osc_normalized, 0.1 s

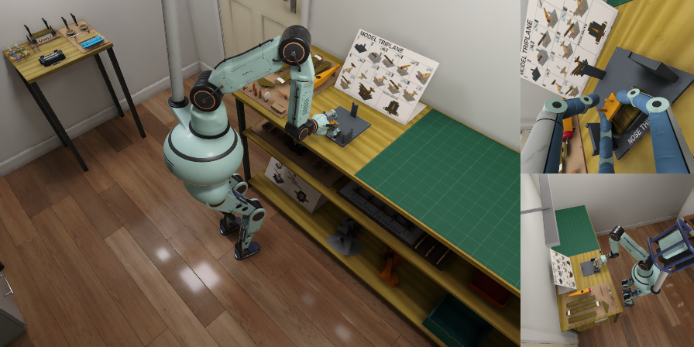R 452 -182 868, 89 17 -43, -43 -5 -90, 33, tips 0 -21 145, 23 10 146, -24 11 146. Base. Camera -402 -1114 2016, 29 57 -77, 86 -50 -4

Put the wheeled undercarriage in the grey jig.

[-0.002, -0.003, -0.005, 0.000, 0.000, 0.000, 0.75, 0.000, 0.000, 0.000, 0.000, 0.000, 0.000, 0.000, 0.000, 0.000, 0.000, 0.000, 0.000]
